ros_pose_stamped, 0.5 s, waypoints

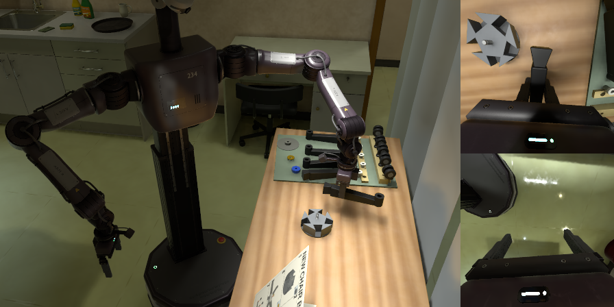R 288 -382 1, 0 0 -100, 87 -50 0, 110. L 478 458 99, 1 0 -100, -66 75 -1, 25. Base. Camera 1361 -419 1127, -74 35 -58, 45 89 -4
right_pose: {position: {x: 0.2876, y: -0.3818, z: 0.0010}, orientation: {x: -0.866, y: -0.500, z: 0.002, w: 0.000}}
right_gripper: {position: 0.1100}
left_pose: {position: {x: 0.4784, y: 0.4577, z: 0.0992}, orientation: {x: -0.351, y: 0.937, z: -0.002, w: 0.002}}
left_gripper: {position: 0.0254}
base: {forward: 0.0000, left: 0.0000, turn_left: 0.000}

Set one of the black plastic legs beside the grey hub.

right_pose: {position: {x: 0.2877, y: -0.3820, z: 0.0010}, orientation: {x: -0.866, y: -0.501, z: 0.001, w: 0.000}}
left_pose: {position: {x: 0.5843, y: 0.4034, z: 0.0729}, orientation: {x: -0.346, y: 0.938, z: 0.000, w: 0.008}}
left_gripper: {position: 0.0001}
